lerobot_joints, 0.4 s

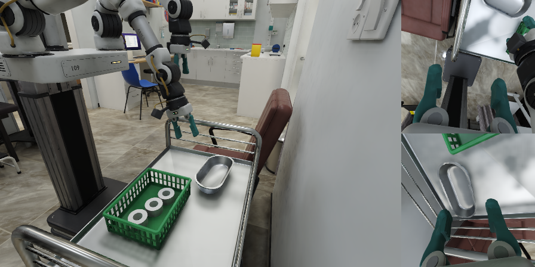R joints -23 60 -14 90 20 13 94, 555 -91 848, 33 -3 -94, -94 9 -33, 50. L joints -21 33 -3 96 2 51 17, 480 37 1018, 0 0 -100, 0 -100 0, 72. Torso joints 724. Camera 782 -628 1129, -28 85 -44, 94 33 3
{"right_j1.pos": -23.3, "right_j2.pos": 60.3, "right_j3.pos": -14.0, "right_j4.pos": 90.0, "right_j5.pos": 20.2, "right_j6.pos": 13.3, "right_j7.pos": 94.4, "right_grip.pos": 69, "left_j1.pos": -21.0, "left_j2.pos": 32.9, "left_j3.pos": -2.9, "left_j4.pos": 96.0, "left_j5.pos": 1.9, "left_j6.pos": 51.1, "left_j7.pos": 17.3, "left_grip.pos": 100, "t1.pos": 724.1}

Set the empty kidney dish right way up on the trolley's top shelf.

{"done": true}
